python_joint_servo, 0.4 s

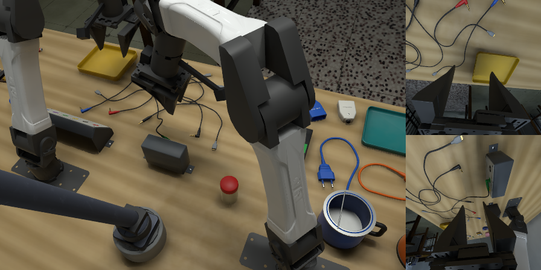R joints 56 21 78 67 76 -33, 262 33 129, -6 33 -94, -100 -3 6, 40. L joints 2 24 76 80 92 -1, 397 295 120, 1 4 -100, 5 100 4, 75. Camera -162 -263 659, 54 30 -78, 40 -91 -8
right.servo_j([0.982, 0.359, 1.356, 1.176, 1.332, -0.582])
right.gripper.move(0.040)
left.servo_j([0.036, 0.416, 1.324, 1.391, 1.611, -0.014])
left.gripper.move(0.075)

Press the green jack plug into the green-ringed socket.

finish()
